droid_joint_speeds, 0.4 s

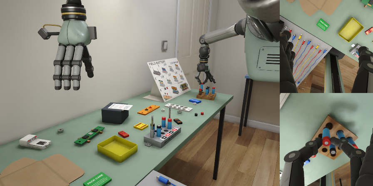R joints 108 82 -127 66 -73 10 -145, 394 -707 102, 0 -1 -100, -77 -64 1, 13, tips 0 -16 145, 23 90 139, 0 14 146, -23 90 139. L joints 142 48 -142 97 -78 31 -123, 521 398 325, 0 0 -100, 35 -94 0, 126, tips 0 76 145, 23 -74 147, 0 -74 147, -23 -74 147. Torso joints 749. Base. Camera 129 783 428, 46 -85 -27, -88 -47 -1

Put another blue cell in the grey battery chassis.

[0.03, -0.03, 0.21, 0.59, -0.16, -0.21, 0.73, 1.00, 0.000, 0.000, 0.000, 0.000, -0.005, 0.003, 0.000, 0.000, 0.000, 0.000, -0.005, 0.003, 0.00, 0.00, 0.00, 0.00, 0.00, 0.00, 0.00, 0.00, 0.000, 0.000, 0.000, 0.000, 0.000, 0.000, 0.000, 0.000, 0.000, 0.000, 0.000, 0.000, 0.000, 0.000, 0.000, 0.000]
